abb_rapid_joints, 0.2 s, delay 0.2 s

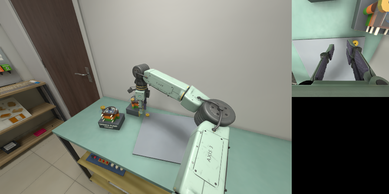R joints 20 105 -77 90 -74 102 -24, 691 243 924, 0 1 -100, 99 13 0, 34. Torso joints 561. Base. Camera 239 34 1314, 79 32 -52, 37 -93 0
MoveAbsJ [19.9,105.1,-76.8,90.5,-74.4,102.4,-23.6], vmax, fine, tool0;
g_MoveTo 34.3;
Set_torso [561.2];
Set_base [0.0,0.0,0.0];

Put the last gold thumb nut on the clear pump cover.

MoveAbsJ [21.2,101.9,-79.3,87.6,-78.2,100.8,-65.4], vmax, fine, tool0;
Set_base [0.1,0.0,0.0];
